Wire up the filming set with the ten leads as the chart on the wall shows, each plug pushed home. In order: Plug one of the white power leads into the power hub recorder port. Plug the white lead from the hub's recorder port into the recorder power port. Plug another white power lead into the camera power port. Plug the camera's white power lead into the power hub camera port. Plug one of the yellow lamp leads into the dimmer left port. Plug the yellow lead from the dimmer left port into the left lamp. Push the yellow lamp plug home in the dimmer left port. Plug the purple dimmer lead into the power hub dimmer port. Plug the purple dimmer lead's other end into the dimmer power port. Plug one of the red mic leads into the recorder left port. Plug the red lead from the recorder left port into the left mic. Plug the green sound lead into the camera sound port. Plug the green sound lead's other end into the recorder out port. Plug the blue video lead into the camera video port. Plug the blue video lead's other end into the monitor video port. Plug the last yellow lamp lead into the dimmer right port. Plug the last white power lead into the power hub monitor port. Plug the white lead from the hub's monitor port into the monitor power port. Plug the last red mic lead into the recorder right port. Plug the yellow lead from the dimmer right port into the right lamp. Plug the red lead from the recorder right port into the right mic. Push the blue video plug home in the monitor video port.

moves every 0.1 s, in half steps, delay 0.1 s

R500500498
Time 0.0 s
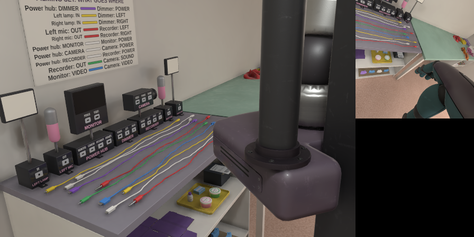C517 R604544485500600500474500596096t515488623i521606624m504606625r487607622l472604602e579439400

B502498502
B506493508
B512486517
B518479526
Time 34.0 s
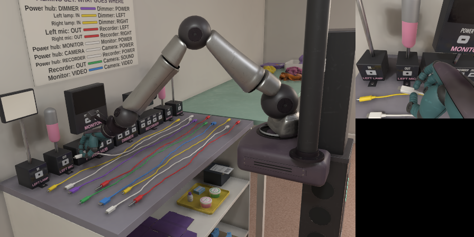C517 R408617505456585472435491575002t518534607i519557609m507545563r489543556l478542551e512513495

R482566496491456485500
R488580503491464487500
R491580505493476491500
R495570506
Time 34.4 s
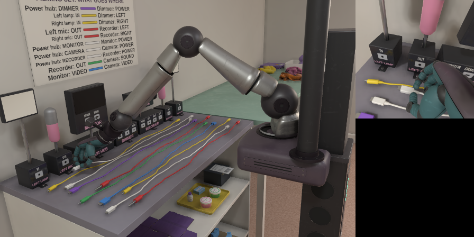C517 R406628505470587461420499560002t518534607i519557609m507545563r489543556l478542551e508522510

R498546502498494500500
Rt501510495i502490494
R502508502t500503498i500497498
Rt500499500i500501500
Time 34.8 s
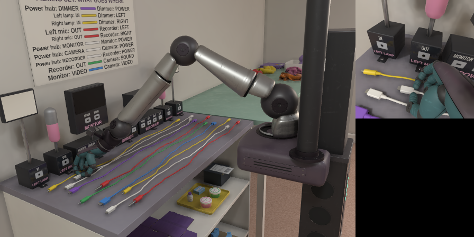C517 R406634505471587460419500558002t519534607i520557609m507545563r489543556l478542551e506527515

Rt500497500i499503500
Rt500495500i499505500
Rt499492501i498509499m500499505r500498504l501499504
Rt499496500i498509499m500499506r500499504l500499503
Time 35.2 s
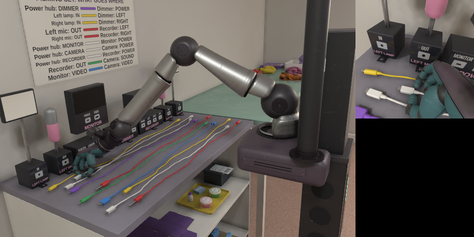C517 R406634505471587460419500558010t518529607i518562608m507545564r490542557l478541551e506527515

Rt499500500i499507499m500500506r500498507l501498505
R502498500m500500506l500499502
R502490500i500499500m500500505r500500504l500500502
R502482500t499501499i500497500r500500502l500500502
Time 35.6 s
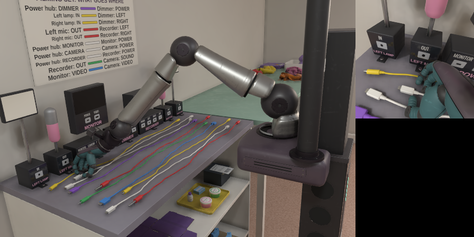C517 R406634505471587459419500558013t518528607i517569607m507544572r490540563l478540556e506527515

R502468500t499501499m500500502r500500502
R502460500l501500502
R502466500r500500502l501500502
R504478500t501500500
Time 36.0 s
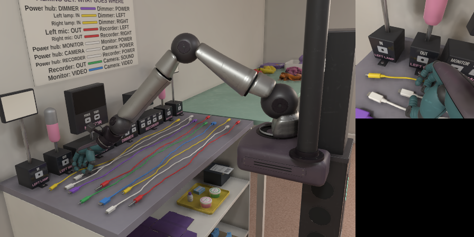C517 R406629505471587460419500558011t517529606i517566607m507544574r490540565l478540558e508524513

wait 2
R502498500
hold
R502498500500498500500
R502502500500490500500t500503499i500497499m500500499r500500499
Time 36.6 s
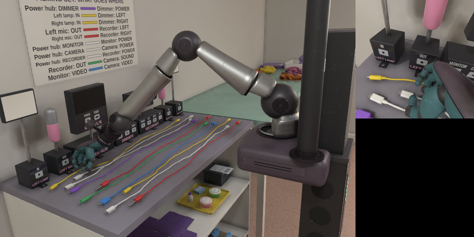C517 R406628505471587459419500558011t518529606i517566607m507544574r490540566l479540559e508523512

R502504500502482502500t500500501i500500501m499500500
R500506500502474504500t500504499i501497499m500500499
R500504500502470504500t500499501i500500501m500500501
R498502500501468506500
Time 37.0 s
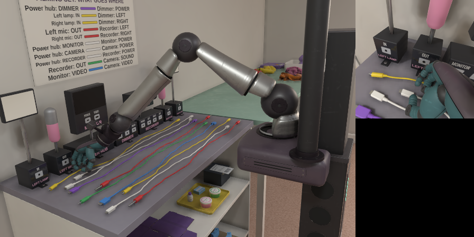C517 R406629505474587458414499550008t518531606i518564607m506544573r490540566l479540559e509526521

R500504500502470504500
R500510500502478504500
R502516500
R502522500
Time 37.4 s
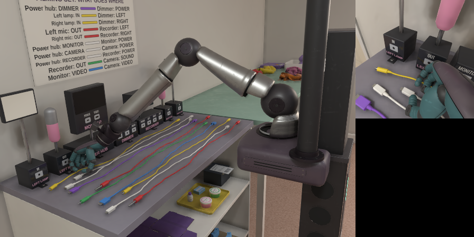C517 R405630505479587455407497537010t518530606i518565608m506544574r490540566l479540559e510531529

R502524500t500505500i501495500
R502518500
R502514500i501495500
Ri500495500
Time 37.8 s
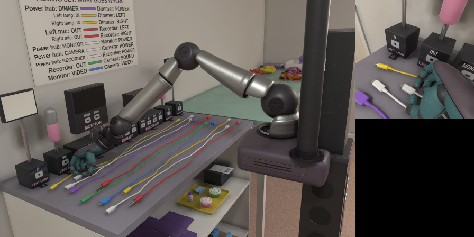C517 R405634504479587455407496536004t518533607i519560608m506544574r490540566l479540559e509534531

Ri500495500
Rt499499499i500499499
Rt499505497i501494496m500500499r500500499l500500499
Rt500511495i502489494m500500497r500500497l500500498
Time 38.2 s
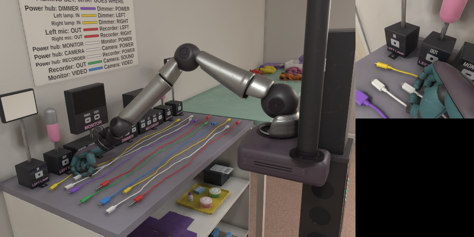C517 R405634505479587455407497536003t518533606i519557608m506544574r490540565l479540559e509534531

Rt501514493i503486492l501500497
Rm500500497r500500497
Rt501514493m500500497r500500497l501501498
R504486498i503486492m500500497l500500498
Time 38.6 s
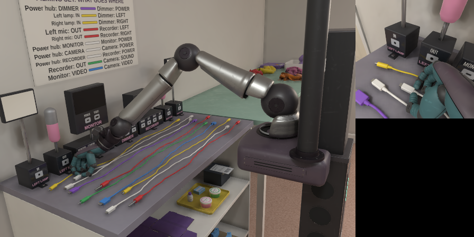C517 R405634504479587455407497536002t518534606i518557608m507544570r490540562l479540556e509534531

R506466499m500500497r500500497l500500498
R510440499502510504500
R516418500503524510500t501512494i503488493m500500497r500501497l500501498
R522414504507536515500t500508497i501492496m500500497l500501498
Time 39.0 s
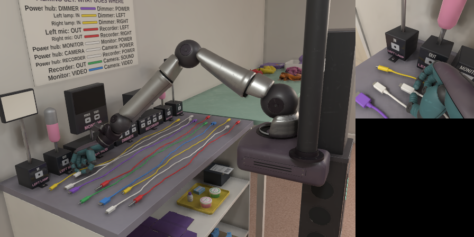C517 R406628504476587456408495540002t518534607i518556608m507544567r490540559l478540553e511528529

R525420508506544517500t500507497m500500497r500501498l500501498
R531430513506548519500t500508496i502492495m500501497r500501498
R536438520506550519500t501510495i502490494l500501499e529440453
R544446524504550518500t501512494i502489493r500501499e526450460
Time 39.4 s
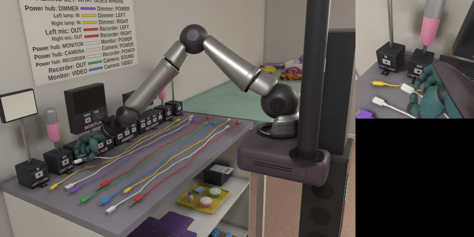C517 R409616506459585467422485560002t517534607i518556609m507545563r490542556l478541551e516516521

R549454531502552516500t502513493i503488492r500502499e525458466
R553464535498552516500t502514492i503487491e521464470
R555472539497552514500t502515492i503486491e517472473
R556480542495552512500e512478477
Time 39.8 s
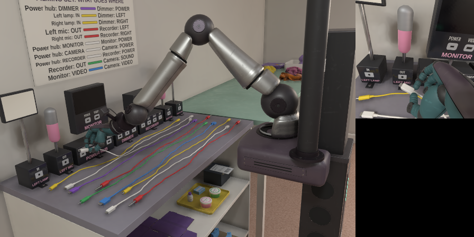C517 R416610512444581481442479579002t517534607i518556609m507545563r490543556l478542551e520510516

R556486542495552510500
R556492544493554507500
R556498544491554505500
R552502545490554503500
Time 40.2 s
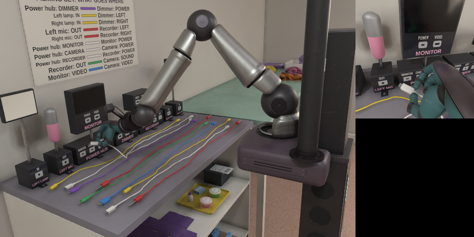C517 R424608519437577495468480592002t517534607i519556609m507545563r490543556l478542551e521507513

R550504547488554501500
R544506546488552499500
R540510548486552497500
R531516549486552495500
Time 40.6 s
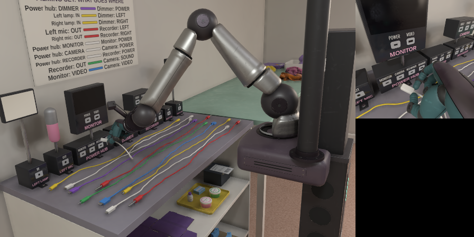C517 R431609526437577508495486599002t517534607i519556609m507545563r490543556l478542551e521507512

R523522550487552493500
R509526549487552491500t502514492i502487492
R500532544487552489500t502511494i501490494
R488532541487552489500t502507496i501493496
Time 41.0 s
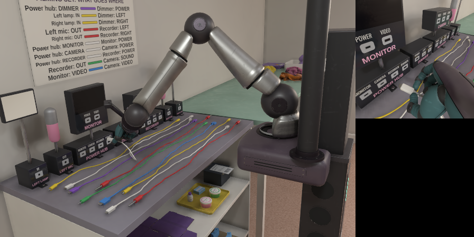C517 R434613534444581519522493597002t517534607i519556609m507545563r490543556l478542551e517511514

R480536538489550489500i501493496
R470542541489546489500
R459548546491542489500
R455546546493530491500
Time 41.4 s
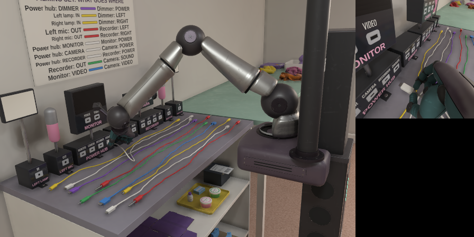C517 R430619541455585527546496589002t518534607i518556609m507545563r490543556l478542551e509522516

R456538544
R469524531t501509495i502492495
R482512518t501508496i501493496
hold
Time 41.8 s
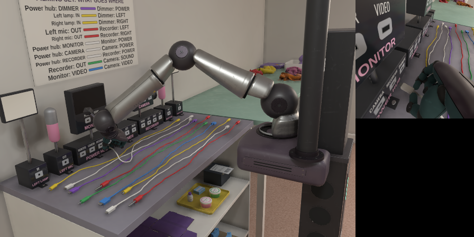C517 R424625547459587529553497585002t518534607i519556609m507545563r490543556l478542551e504532517

hold
hold
R502498502502490500500
R499498506502482498500
R499496508504474496500
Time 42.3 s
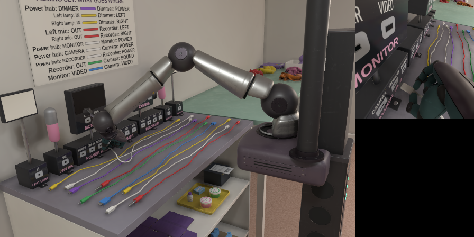C517 R424625547459586528551496586002t518534607i518556609m507545563r490543556l478542551e505532517

R499496510504472496500
R499496508
R495498508
R493498507
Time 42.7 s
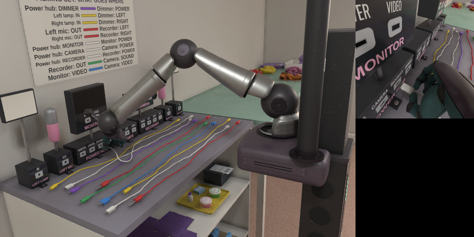C517 R423625548457587525539493592002t518534607i518556609m507545563r490543556l478542551e506529519

R491498507500498500500
hold
hold
Rt502510495i502491495
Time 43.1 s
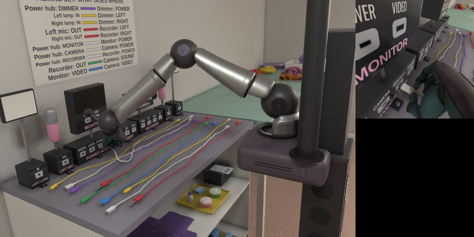C517 R422625549457587524538493592002t518534607i518556609m507545563r490543556l478542551e506530519

Rt502511494i502490494
Rt502513493i502489493
Rt503514492i503488492
Rt503515491i503486491
R498498504
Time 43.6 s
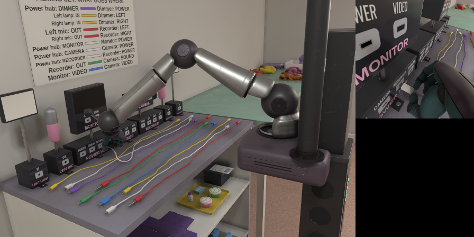C517 R422625549457587524538493592002t517534607i518556608m507545563r490543556l478542551e506530519

R496498504
R493498505
hold
R493496505
